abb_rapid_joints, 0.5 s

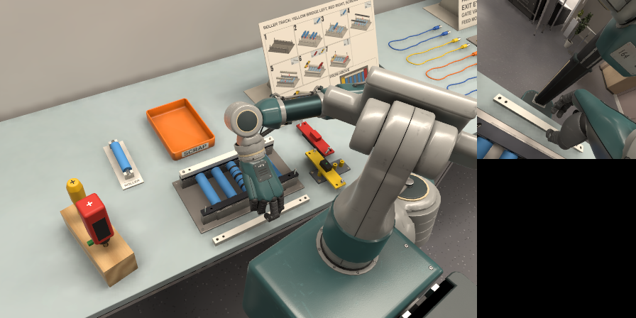R joints 78 51 -87 120 116 -97 -101, 317 -131 64, 1 -1 -100, -99 15 -1, 30, tips 15 25 125, 24 69 126, 6 69 126, -10 40 66, -22 39 60. Torso joints 682. Base. Camera -61 294 865, 50 -43 -75, -61 -79 6
MoveAbsJ [77.7,51.2,-86.8,119.8,115.6,-96.7,-101.1], vmax, fine, tool0;
g_MoveTo 29.9;
Set_thumb [15.2,24.5,125.0];
Set_index [24.2,69.5,126.0];
Set_middle [6.3,69.3,125.5];
Set_ring [-10.2,40.0,65.9];
Set_little [-21.8,38.6,59.7];
Set_torso [681.6];
Set_base [0.0,0.0,0.0];

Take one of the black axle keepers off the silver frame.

MoveAbsJ [79.0,44.4,-84.4,106.8,117.2,-102.1,-105.8], vmax, fine, tool0;
Set_thumb [15.4,24.4,125.0];
Set_index [24.2,69.6,126.0];
Set_middle [6.3,69.1,125.5];
Set_ring [-10.2,40.0,66.0];
Set_little [-21.0,39.4,58.8];
